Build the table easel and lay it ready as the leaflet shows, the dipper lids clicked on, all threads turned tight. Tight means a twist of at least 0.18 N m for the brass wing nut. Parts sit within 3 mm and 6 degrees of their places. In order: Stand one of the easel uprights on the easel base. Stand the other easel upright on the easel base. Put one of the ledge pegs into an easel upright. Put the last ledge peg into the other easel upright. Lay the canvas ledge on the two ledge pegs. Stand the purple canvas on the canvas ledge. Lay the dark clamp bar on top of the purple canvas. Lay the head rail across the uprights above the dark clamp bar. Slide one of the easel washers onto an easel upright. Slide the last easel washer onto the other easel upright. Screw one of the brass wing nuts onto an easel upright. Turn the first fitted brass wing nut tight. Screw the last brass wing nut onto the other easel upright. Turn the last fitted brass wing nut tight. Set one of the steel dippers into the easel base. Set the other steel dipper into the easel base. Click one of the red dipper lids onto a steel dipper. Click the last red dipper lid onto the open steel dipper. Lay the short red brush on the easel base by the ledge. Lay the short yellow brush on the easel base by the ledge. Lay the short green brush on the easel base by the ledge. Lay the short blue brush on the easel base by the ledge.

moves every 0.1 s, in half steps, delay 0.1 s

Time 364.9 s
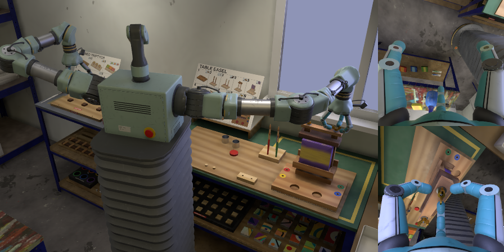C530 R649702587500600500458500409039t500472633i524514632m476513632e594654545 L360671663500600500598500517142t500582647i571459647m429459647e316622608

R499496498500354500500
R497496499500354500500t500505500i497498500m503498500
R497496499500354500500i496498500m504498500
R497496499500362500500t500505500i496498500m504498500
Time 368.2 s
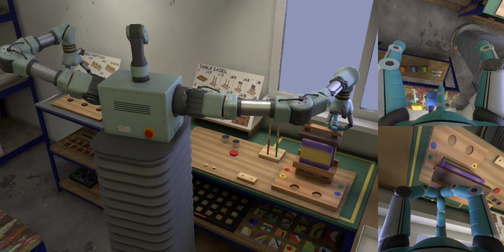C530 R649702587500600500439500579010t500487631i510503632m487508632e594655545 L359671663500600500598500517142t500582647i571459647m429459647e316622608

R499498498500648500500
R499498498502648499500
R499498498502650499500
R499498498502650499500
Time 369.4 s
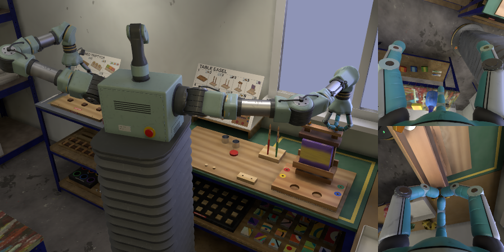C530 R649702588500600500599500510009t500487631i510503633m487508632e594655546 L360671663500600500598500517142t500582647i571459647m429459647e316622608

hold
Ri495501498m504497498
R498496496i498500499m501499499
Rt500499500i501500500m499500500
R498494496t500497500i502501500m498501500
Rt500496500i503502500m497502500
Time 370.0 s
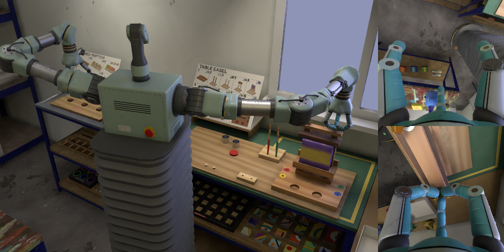C530 R649701587500600500599500510011t500487631i511503633m487508632e594655546 L359671663500600500598500517142t500582647i571459647m429459647e316622608

R497492499500492500500t500495500i503503500m496502500
R497494499500452500500t500488502i513510499m490506500
R497496499500406500500i515512499m491504501
R499498498500368500500t500493501i510508499m494503500
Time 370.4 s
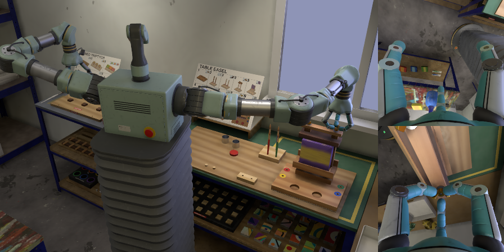C530 R649701587500600500597500523029t500477632i520509633m480512632e594655546 L359671663500600500598500517142t500582647i571459647m429459647e316622608

R499498498500352500500t500497500i502503500
R499498498500346500500
R498498496500346500500
R496498497500346500500
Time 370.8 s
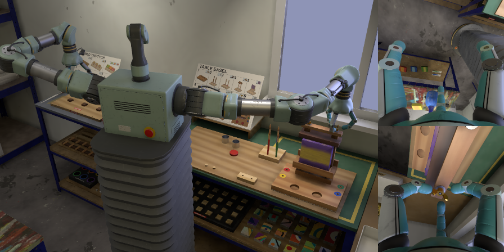C530 R649701587500600500550500587040t500472633i525514632m476514632e594655546 L360671663500600500598500517142t500582647i571459647m429459647e316622608

R496498497500346500500
R496498497499344498500
R498498496499344498500
R498498496499344498500
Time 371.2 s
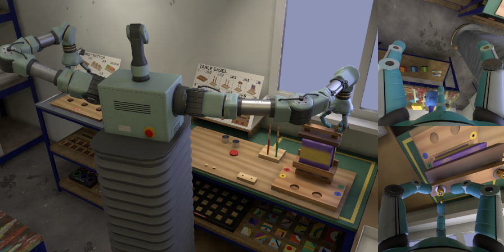C530 R649701587500600500466500594040t500472633i525514632m476514632e594654545 L360671663500600500598500517142t500582647i571459647m429459647e316622608

R499496498500346500500
R499496498500346500500
R499498498498346501500
R497498499500346500500
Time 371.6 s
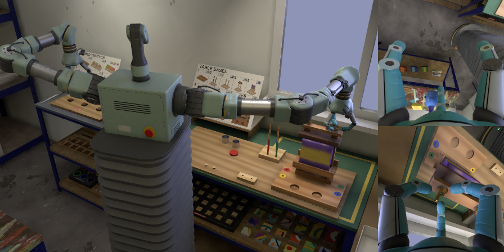C530 R649701587500600500406500534040t500472633i525514632m476514632e594654545 L360671663500600500598500517142t500582647i571459647m429459647e316622608

R496498497499346498500
R496498497499344498500
R498498496499344498500
R498498496500344500500
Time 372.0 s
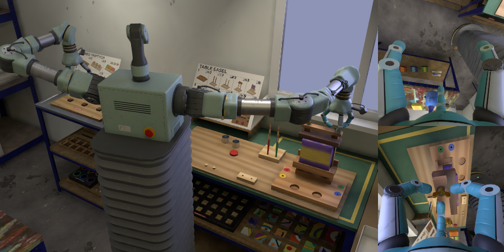C530 R649701587500600500413500450040t500472633i525514632m476514632e594654545 L360671663500600500598500517142t500582647i571459647m429459647e316622608

R499498498500346500500
R499498498500346500500
R499498498500346500500t500506500i497498500m503498500
R498498496500346500500t500507500i496498500m504497500
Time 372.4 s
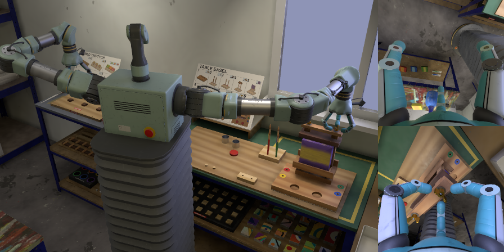C530 R649702587500600500482500402040t500472633i524514632m476514632e594653545 L360671663500600500598500517142t500582647i571459647m429459647e316622608

R498498496499352498500i496498500
R498496496499394498500t500503499i496498500m504498500
R497496499500440500500t500502500i496498500m504498500
Rt500502500i496498500m504498500
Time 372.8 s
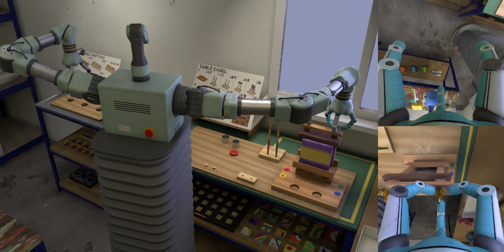C530 R650702587501600500554500416028t500479632i520512632m481511632e594653545 L360671663500600500598500517142t500582647i571459647m429459647e316622608

Rt500503500i496497500m504498500
Rt500503500i496497500m504497500
Rt500504500i496497500m500499500
Rt500504500i496498500m499500500
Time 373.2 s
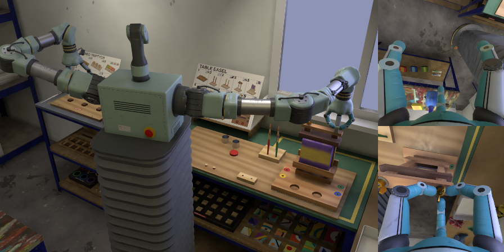C530 R649702587500600500558500419019t500483633i515508632m484509633e594653545 L360671663500600500598500517142t500582647i571459647m429459647e316622608

Rt500499500i496498500
Ri496498500
Rt500501499i500500499m501499499
Rt500505498i497498497m506497497
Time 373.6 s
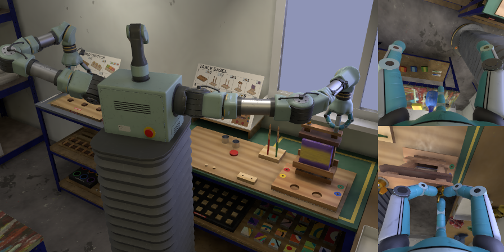C530 R649702587500600500558500419017t500483633i511506633m483510633e594653545 L359671663500600500598500517142t500582647i571459647m429459647e316622608

Rt500506497i495497496m507496496
R496498497500520500500t500503498i497498498m504497497
R496498497500562500500t500503499m501497499
R496498497500604500500
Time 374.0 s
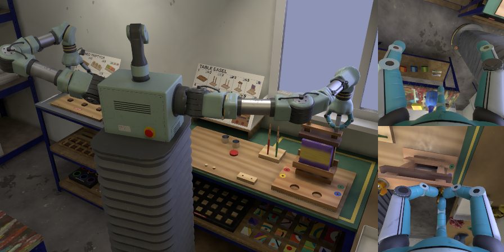C530 R649702587500600500554500416011t500485632i510506631m488509631e594653545 L360671663500600500598500517142t500582647i571459647m429459647e316622608

R496498497500630500500i498498499
R496498497500638500500
R496498497500642500500
R497498499500642500500
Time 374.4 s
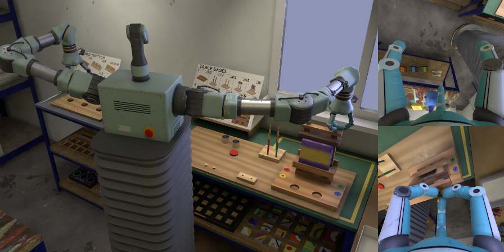C530 R649702587500600500487500401011t500486632i509506631m487509631e594654545 L359671663500600500598500517142t500582647i571459647m429459647e316622608

R497498499500644500500t500503498
R496498500500644500500
R496498500500644500500
R497498499500642500500
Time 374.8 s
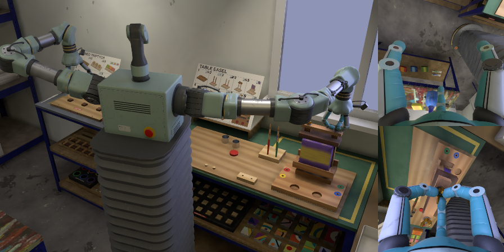C530 R649702587500600500419500441011t500486632i509506631m487509631e594654545 L359671663500600500598500517142t500582647i571459647m429459647e316622608

R497498499500642500500
R498498501500642500500
R498498501500644500500i498497499m499497500
R498498501500644500500
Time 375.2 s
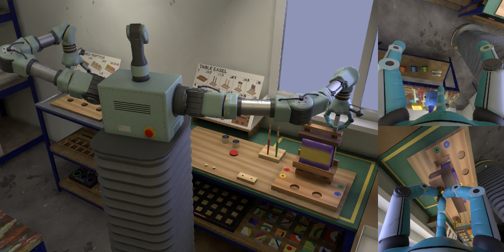C530 R649702587500600500401500516011t500486632i509506631m487509631e594654545 L359671663500600500598500517142t500582647i571459647m429459647e316622608

R499498498502644499500
R499498498502644499500
R501500497500642500500
R501500497500642500500
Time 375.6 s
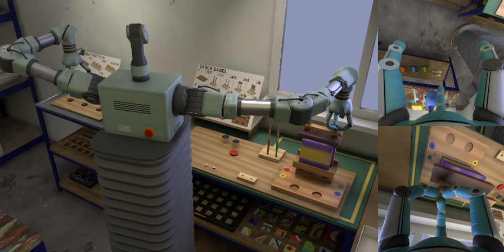C530 R649702588500600500444500583011t500486632i509506631m487509632e594655545 L359671663500600500598500517142t500582647i571459647m429459647e316622608

R501500497500642500500t500505497i498497498m500497499
R501500497502644499500e503500501
R501500497502644499500
R501500497502644499500i497496497m501496499
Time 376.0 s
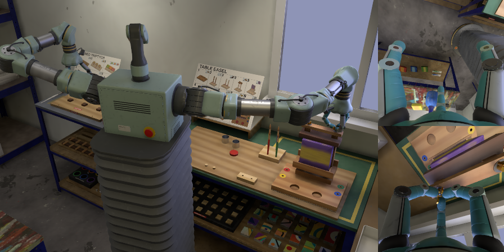C530 R649702588500600500521500598011t500486632i509506631m487509632e594655546 L359671663500600500598500517142t500582647i571459647m429459647e316622608

R503500496503644501500t500506497i496495497m502495499
R503500496501642502500m503495498
R500500496501642502500t500507496i495495496m503494497
R500500496500622500500i494494495m504494496
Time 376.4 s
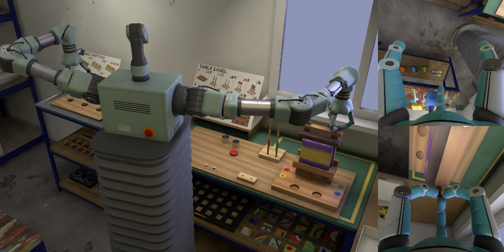C530 R649702588500600500585500553011t500486632i509506631m487508632e594656547 L359671663500600500598500517142t500582647i571459647m429459647e316622608

R500500496500582500500
Rt500508495i493493494m505493496
hold
hold
